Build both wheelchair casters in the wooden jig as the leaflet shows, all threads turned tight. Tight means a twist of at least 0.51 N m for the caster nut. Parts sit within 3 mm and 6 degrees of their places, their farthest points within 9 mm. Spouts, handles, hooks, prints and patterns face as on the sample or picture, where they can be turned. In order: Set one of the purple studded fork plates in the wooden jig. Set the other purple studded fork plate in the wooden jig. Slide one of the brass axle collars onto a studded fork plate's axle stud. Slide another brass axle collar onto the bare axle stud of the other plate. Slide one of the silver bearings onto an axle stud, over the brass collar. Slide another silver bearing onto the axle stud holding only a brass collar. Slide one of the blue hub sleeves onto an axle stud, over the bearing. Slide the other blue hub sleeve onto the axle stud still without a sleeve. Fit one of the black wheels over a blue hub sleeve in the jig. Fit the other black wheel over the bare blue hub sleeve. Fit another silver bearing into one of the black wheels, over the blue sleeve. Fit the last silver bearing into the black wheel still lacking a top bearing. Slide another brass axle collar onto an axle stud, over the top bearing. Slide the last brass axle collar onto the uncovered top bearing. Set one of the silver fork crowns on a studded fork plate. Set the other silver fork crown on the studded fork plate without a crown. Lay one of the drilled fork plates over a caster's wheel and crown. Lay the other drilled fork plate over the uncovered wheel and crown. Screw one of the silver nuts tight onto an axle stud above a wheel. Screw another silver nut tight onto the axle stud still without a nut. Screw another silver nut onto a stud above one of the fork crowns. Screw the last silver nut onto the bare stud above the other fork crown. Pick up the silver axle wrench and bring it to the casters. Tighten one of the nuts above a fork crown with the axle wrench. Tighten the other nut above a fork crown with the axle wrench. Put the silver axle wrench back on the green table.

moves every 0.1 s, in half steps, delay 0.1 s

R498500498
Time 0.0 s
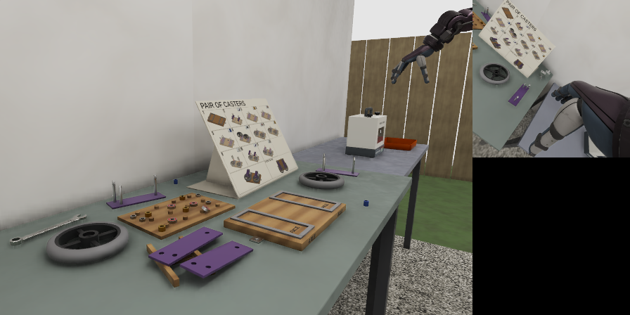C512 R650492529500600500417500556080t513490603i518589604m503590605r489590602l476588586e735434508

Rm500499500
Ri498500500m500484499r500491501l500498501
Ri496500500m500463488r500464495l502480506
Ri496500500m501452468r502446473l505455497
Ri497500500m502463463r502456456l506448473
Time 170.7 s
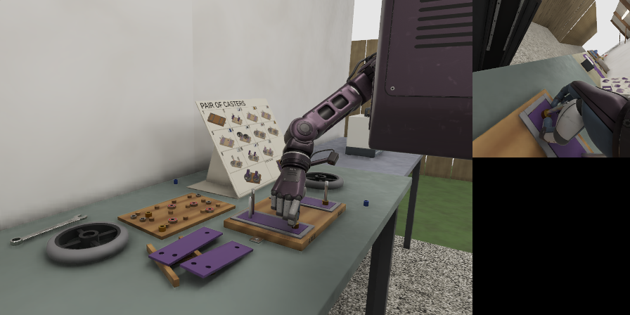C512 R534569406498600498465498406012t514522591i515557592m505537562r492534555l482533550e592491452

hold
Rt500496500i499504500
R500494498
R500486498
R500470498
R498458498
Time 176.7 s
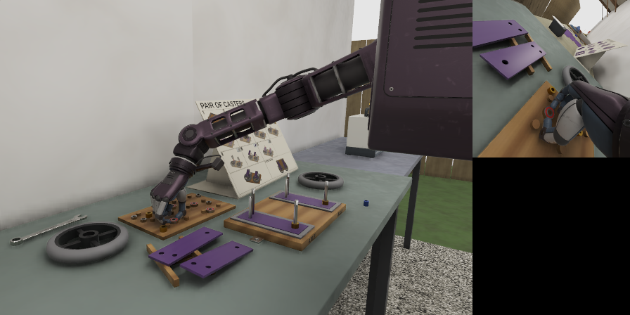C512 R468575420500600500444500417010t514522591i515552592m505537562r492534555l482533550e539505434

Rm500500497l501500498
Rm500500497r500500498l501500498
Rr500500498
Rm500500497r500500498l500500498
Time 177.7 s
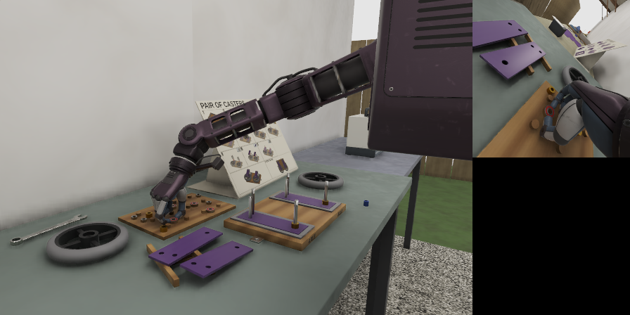C512 R468574420500600500444500417008t515524590i515553591m506537555r492534549l482534544e539504434

R504460500e508468517
R508444503
R517424507
R525414510
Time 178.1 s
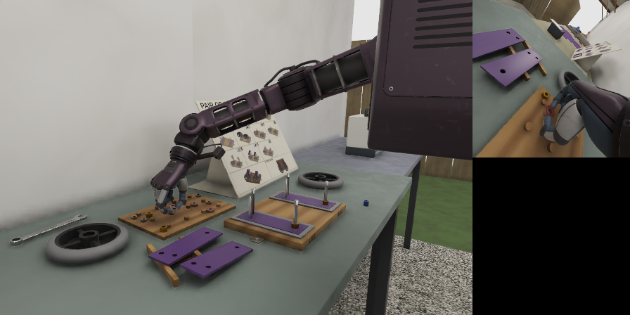C512 R469567420500600500444500417008t515524590i515553591m506538554r492535548l482535544e541498438

R535418515
R548434522
R565462530500502498500e567470534
R577486535e573480532
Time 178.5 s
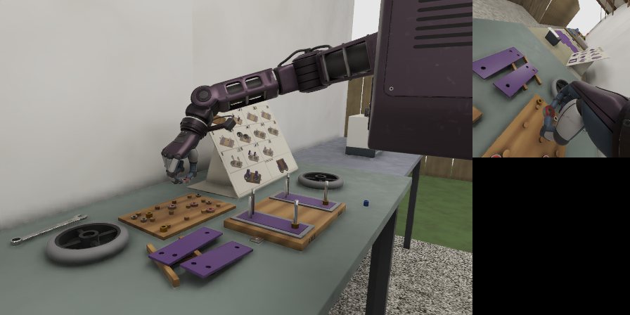C512 R476551424500600500444500417008t515524590i515553591m506538554r492535548l482535544e550489446

R575504533e568494524
R561510527e560498517
R533508515500500500500
hold
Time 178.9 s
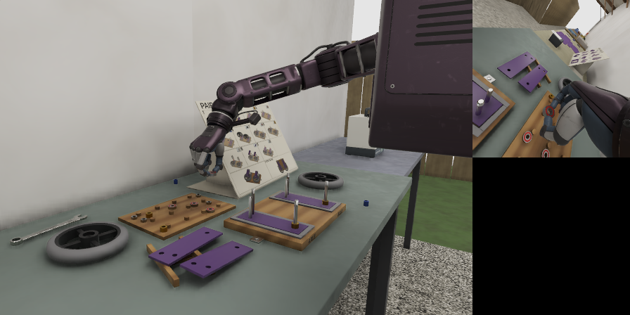C512 R492551431500600500443500418008t515524590i515553591m506538554r492535548l482535544e565486451

hold
hold
hold
B497498500
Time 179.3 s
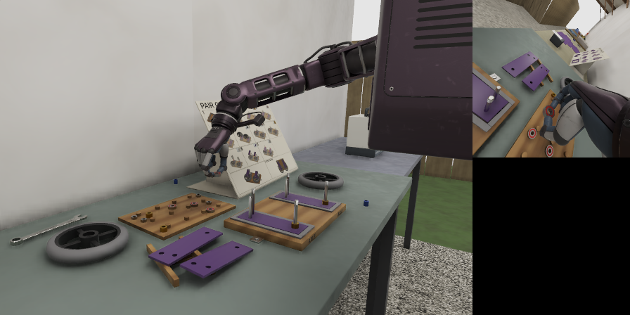C512 R492551431500600500443500418008t515524590i515553591m506538554r492535548l482535544e565486451

B488492500
B476484501
R510496497 B465477502
B457472502
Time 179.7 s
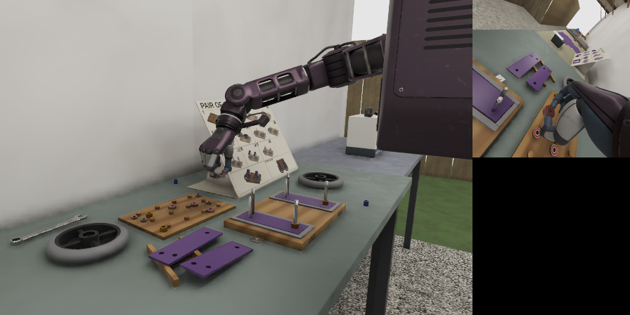C512 R499551431501600500443500418008t515524590i515553591m506538554r492535548l482535544e577486451

B453469501
B452469501
B455470502
B462475502
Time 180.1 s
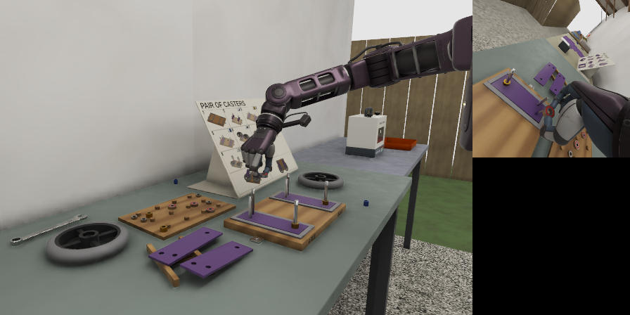C512 R522551430500600500444500417008t515524590i515553591m506538554r492535548l482535544e595486450

B471481501
B483489500
hold
hold
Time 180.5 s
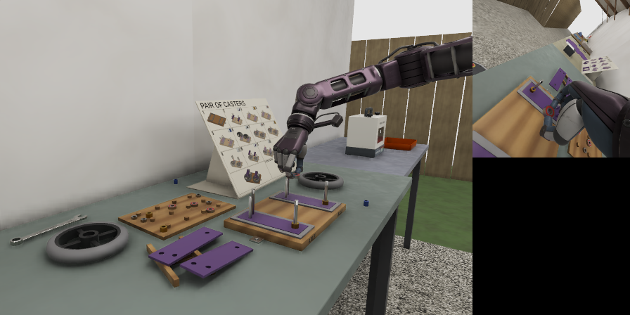C512 R538550429500600500444500417008t515524590i515553591m506538554r492535548l482535544e610486449

hold
hold
hold
hold
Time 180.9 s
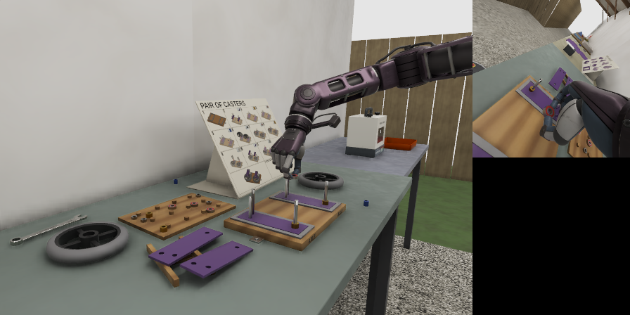C512 R536551429500600500444500417008t515524590i515553591m506538554r492535548l482535544e610486449

hold
hold
R510498503
R525498510
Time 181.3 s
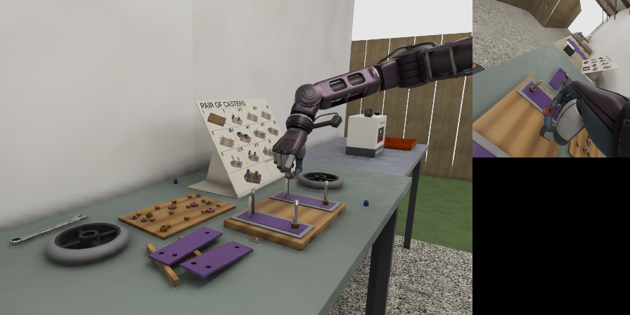C512 R537551429500600500444500417008t515524590i515553591m506538554r492535548l482535544e610486449

R544498520
R559498531500502500500
R572498538
R574498540500502500500
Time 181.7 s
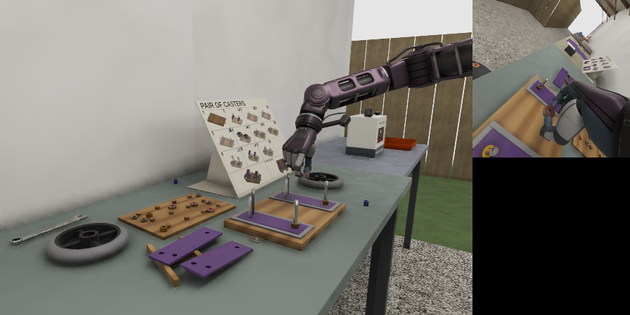C512 R545551434500600500443500418008t515524590i515553591m506538554r492535548l482535544e618486451

R565500532
R552500525e548494500
R529498513e528492499
Re508496499
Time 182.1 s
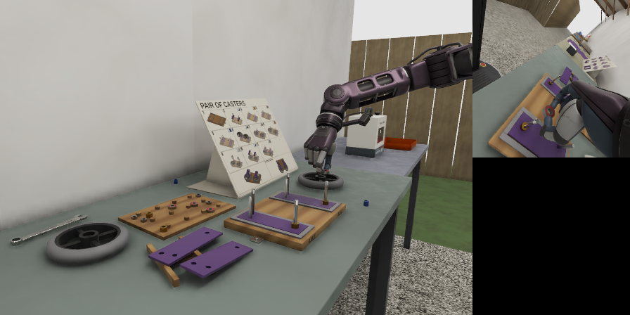C512 R559550441500600500443500418008t515524590i515553591m506538554r492535548l482535544e632485452

hold
hold
hold
hold
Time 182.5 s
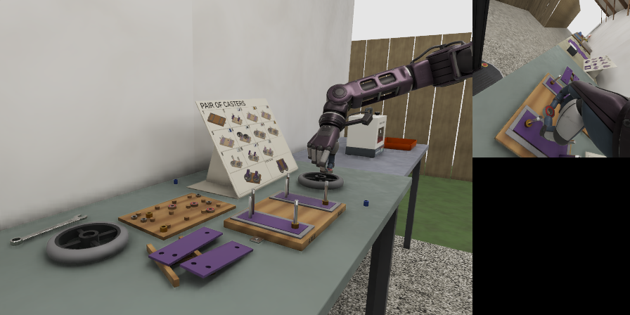C512 R560550442500600500443500418008t515524590i515553591m506538554r492535548l482535544e632485452

R500502498
R500508500500500498500
R500514500500500496500
R500520500500500496500
R500520500500500496500
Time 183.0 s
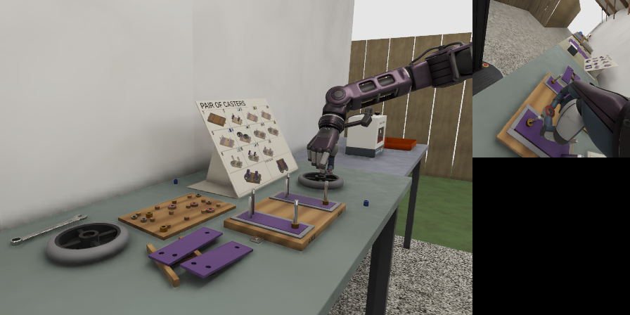C512 R560552442501600499443500418008t515524590i515553591m506538554r492535548l482535544e631486452

R498518498
R500514498500500498500
R500510498
R500506498
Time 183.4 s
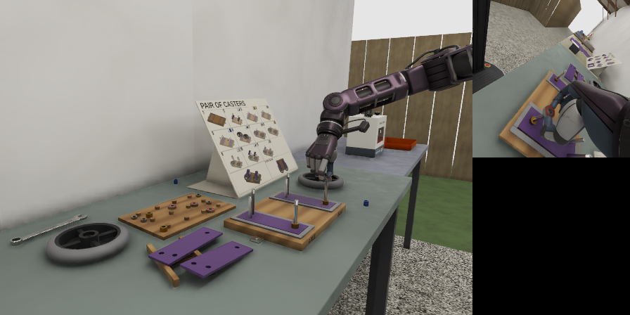C512 R560556442503600499443501418008t515524590i515553591m506538554r492535548l482535544e629488451

R500506498
hold
hold
hold
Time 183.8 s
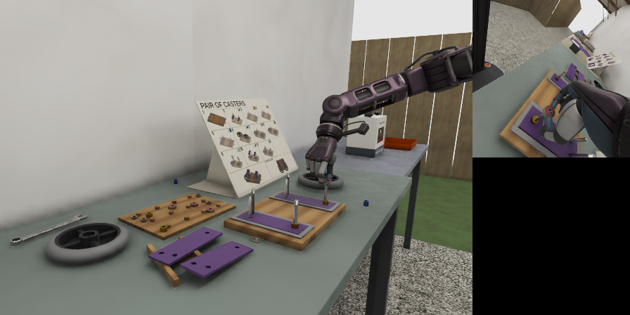C512 R560557442504600499443501418008t514524590i515553591m506538554r492535548l482535544e629489451

R502502498
R502508498
R500514498
R500520498
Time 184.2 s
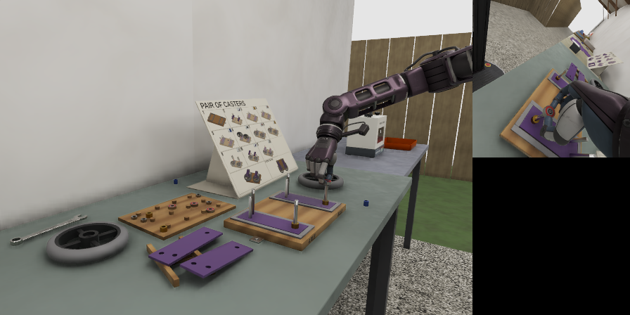C512 R560559442504600499443501418008t514524590i515553591m506538554r492535548l482535544e629489451

R500524498
R500528498
R500528498
R500526498
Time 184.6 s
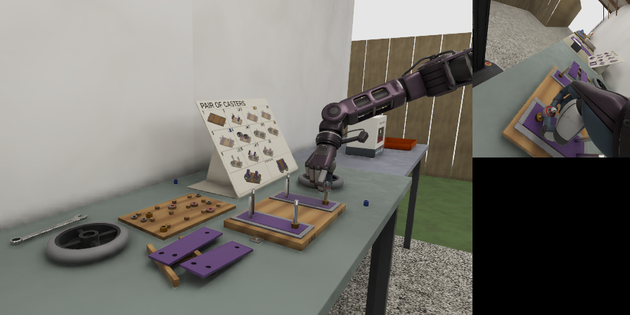C512 R560564442504600499443501418008t514524590i515553591m506538554r492535548l482535544e627492451

R500522496
R500518498
R500512498
R500506498
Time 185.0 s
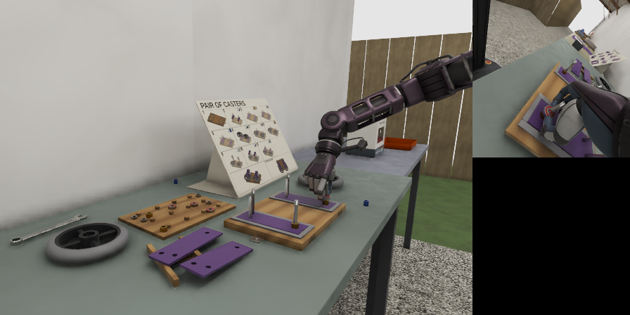C512 R560568442504600499443501418008t514524590i515553591m506538554r492535548l482535544e626494450

hold
R502500498
hold
hold
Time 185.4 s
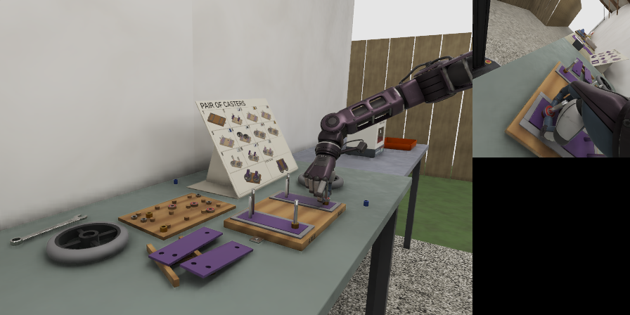C512 R560569442504600499443501418008t514524590i515553591m506538554r492535548l482535544e626495450

R500500498
Rt500501499i500497499
Rt500500501i500499500
Rt500498500i500502500
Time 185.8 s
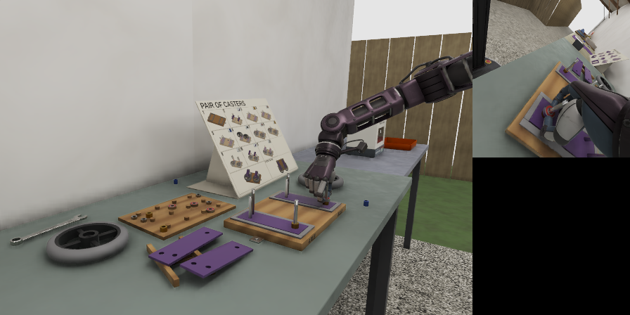C512 R560569442504600499443501418008t514524590i515553591m506538554r492535548l482535544e626495450

Rt500495500i500504500
Rt499494500i499507500m500499502r500500502l500500501
Ri499506500m500499504
Rt499498500m500500505r500499505l500499504
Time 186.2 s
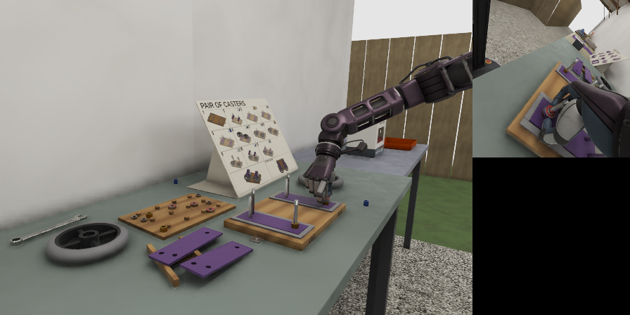C512 R560569442504600499443501418016t514519591i514558591m506537555r492534549l482535544e626495450

Rm500500505
Rm500500504r500500504
R500496498t501501500l500499503
R500494498m500500502l500500501
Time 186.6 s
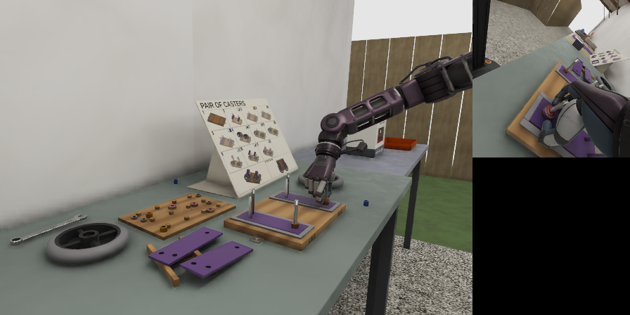C512 R560569442504600499443501418018t513518590i514560591m506537561r492534554l482534548e626495450

R500490498r500500501l500499502
R500488498
R500488498
R500490498e500490502
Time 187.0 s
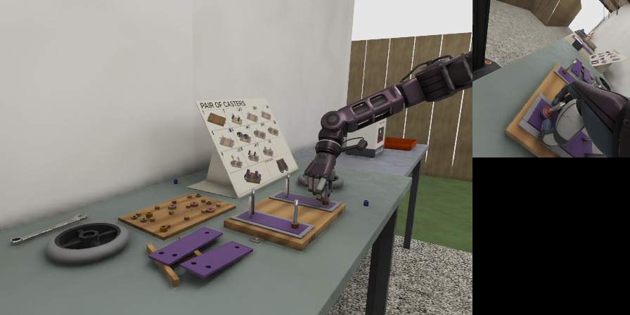C512 R560568442504600499443501418017t514519591i514560591m506537562r492534555l482532550e626494450

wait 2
R500498496
hold
Rt500499500
R500494498
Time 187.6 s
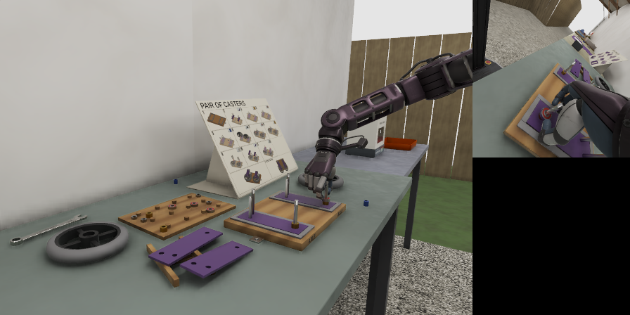C512 R560567442504600499443501418017t514519591i514560591m506537562r492534555l482532550e626493451

R500488498
R500476498
R502464498
R502454498
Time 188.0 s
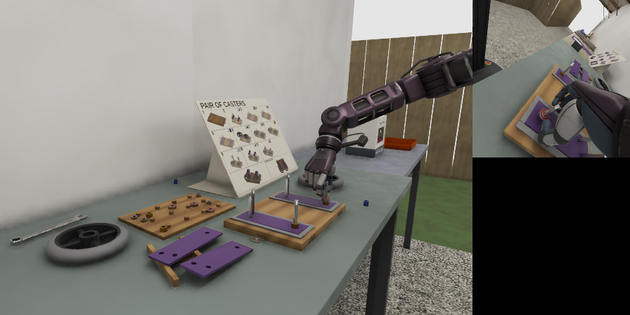C512 R560563442503600499443501418018t514518591i514560591m506537562r492534555l482532550e628491451

R498448498500502500500
R488450503500506500500
R475454510500512500500
R458468520500522502500e480484502
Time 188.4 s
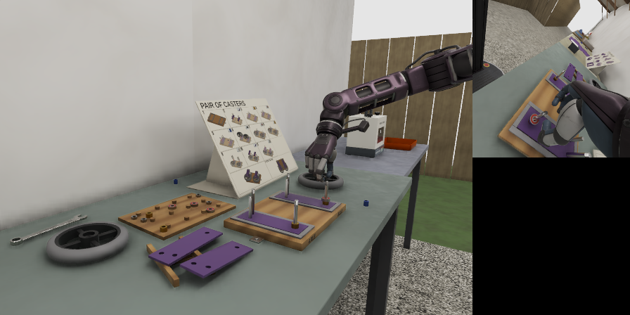C512 R559554443503600499441501419018t514518591i514560591m506537562r492534555l482532550e629488451

R444482525500528502500
R444496527502528502500
R454504522502524502500
R475504512
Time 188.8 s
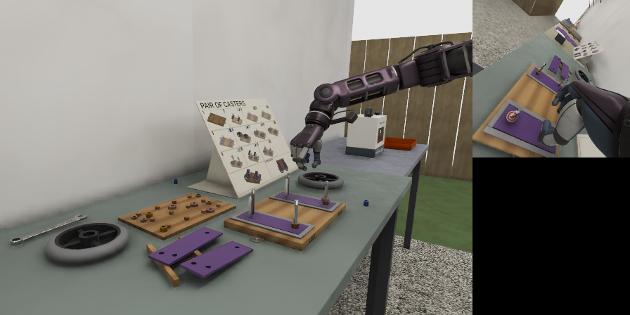C512 R549550448502600499428501430018t514518591i514560591m506537562r492534555l482532550e624486451

hold
R500500498500502500500
hold
hold
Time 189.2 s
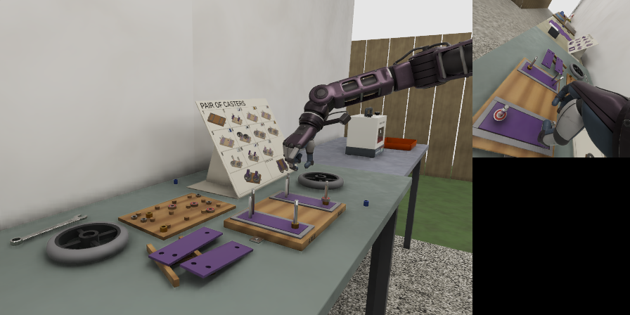C512 R546551450502600499424501435018t514518591i514560591m506537562r492534555l482532550e621487451

B504501503
B514503513
B528506526
B540509537
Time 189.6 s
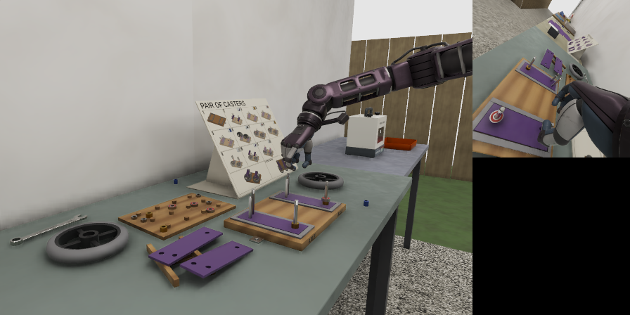C512 R543550449501600499425500434018t514518591i514560591m506537562r492534555l482532550e617487452

R488504501 B549511545
B554512549
B553512549
B547511543
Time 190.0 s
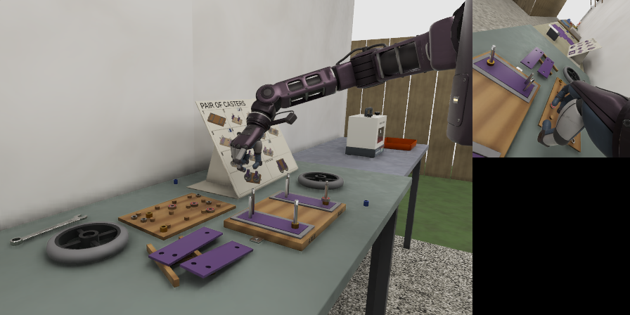C512 R507551446502600499434501425018t514518591i514560591m506537562r492534555l482532550e582487458

B537509535
B525506524
B511502511
R508496499500500502500
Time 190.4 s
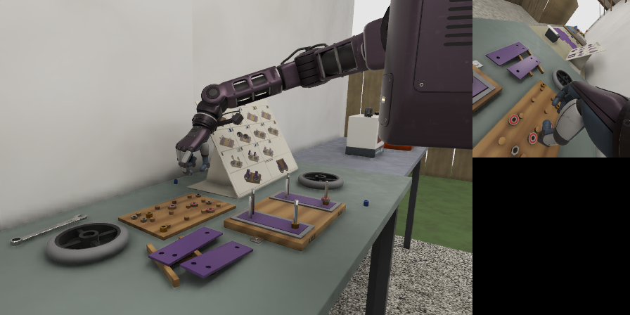C512 R478551439503600499443501418018t514518591i514560591m506537562r492534555l482532550e552486460

hold
hold
hold
hold
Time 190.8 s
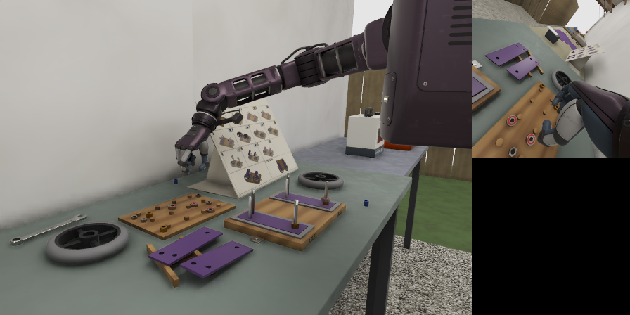C512 R479551439501600499443500418018t514518591i514560591m506537562r492534555l482532550e552487460

hold
hold
R492508501500506500500
R476520502500512502500
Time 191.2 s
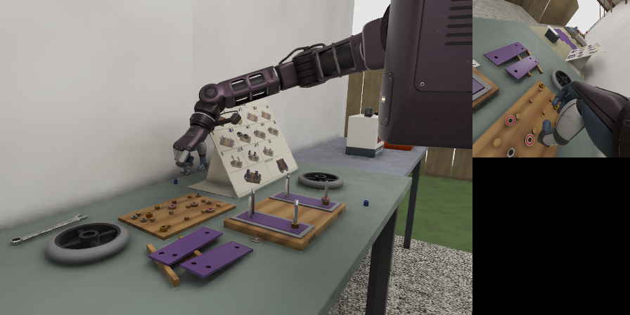C512 R478551439502600499443500418018t514518591i514560591m506537562r492534555l482532550e551487460

R456538506502520502500
R443550511502526502500
R443552511502528502500
R451544508502524502500
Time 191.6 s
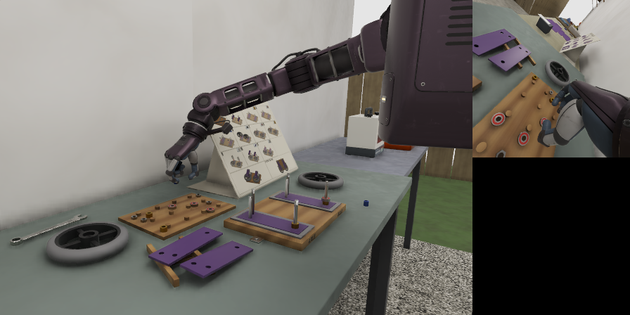C512 R469560441501600499431500428018t514518591i514560591m506537562r492534555l482532550e543493455

R470526505502516502500
hold
R500498500500502502500
R502498498
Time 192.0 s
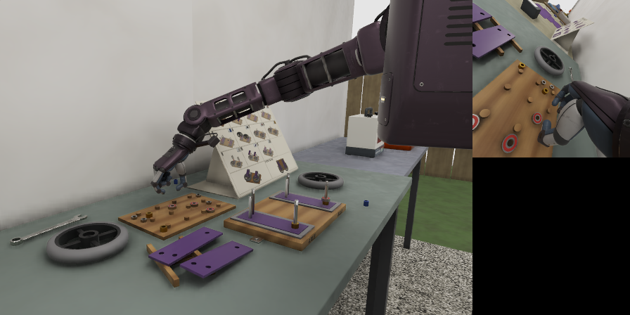C512 R463564442500600500425500434018t514518591i514560591m506537562r492534555l482532550e540495453

hold
R502502498
R502506498
R502514496
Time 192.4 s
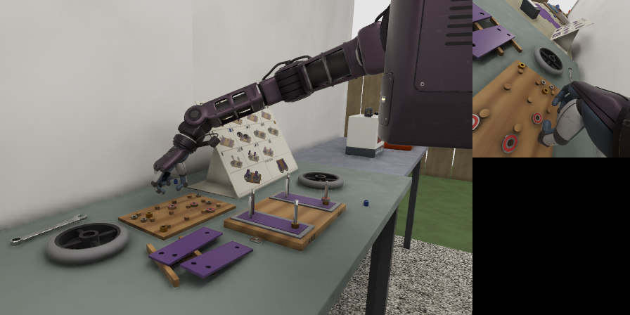C512 R463565442500600500424500435018t514518591i514560591m506537562r492534555l482532550e540495453

R501526494
R501534494
R502538496
R500530498
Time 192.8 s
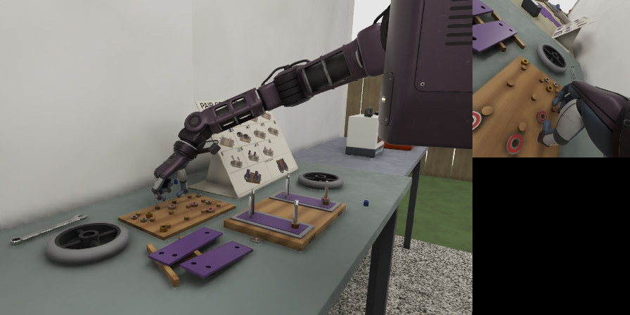C512 R463570442500600500424500434018t514518591i514560591m506537562r492534555l482532550e539499451

R502522498e493508493
R502512496
hold
hold
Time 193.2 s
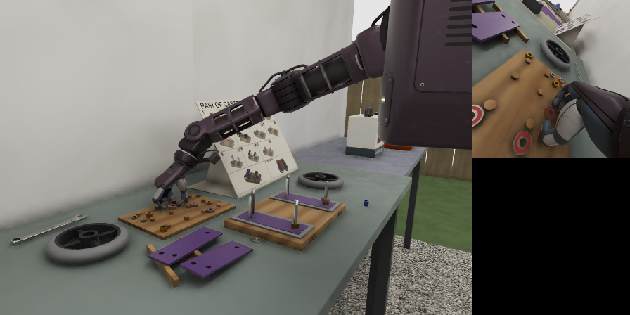C512 R463575441500600500424500435018t514518591i514560591m506537562r492534555l482532550e538501449

hold
Rt500505500i500496501
hold
Ri500495500
Rt500503500i500495500
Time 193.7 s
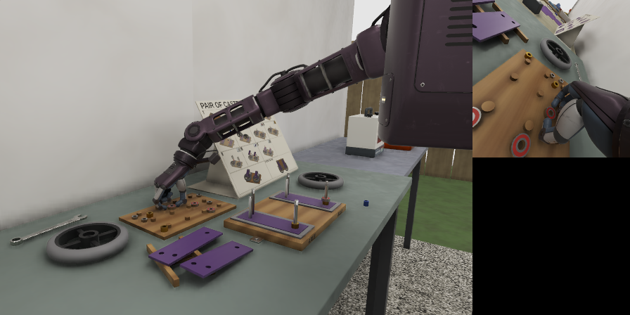C512 R463575441500600500424500435013t514522591i514557592m506537562r492534555l482532550e538501449

Ri500495500
Rt500498500i501495500
Rt500499499i500499499
Rt500503498i500498498m500500498r500500498l501501498
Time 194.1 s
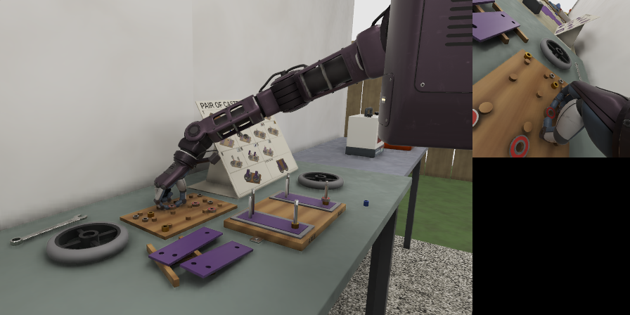C512 R463575441500600500424500435010t514522591i515553592m506537562r492534555l482532550e538501449

Rm500500497
Rt501505499i501497499r500500497
Ri501496499m500500497l500500498
Rm500500497r499500498l500500498
